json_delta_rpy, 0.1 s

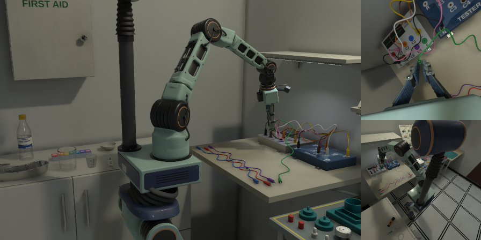R 625 192 140, 28 16 -95, -34 -91 -25, 10. Base. Camera -482 -1178 555, 41 88 -23, 91 -42 0

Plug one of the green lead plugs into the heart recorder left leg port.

{"arm": {"position": {"x": 14.1, "y": -9.5, "z": 1.8}, "rotation": {"roll": -4.1, "pitch": -3.8, "yaw": 4.1}, "grip": 0.00}}
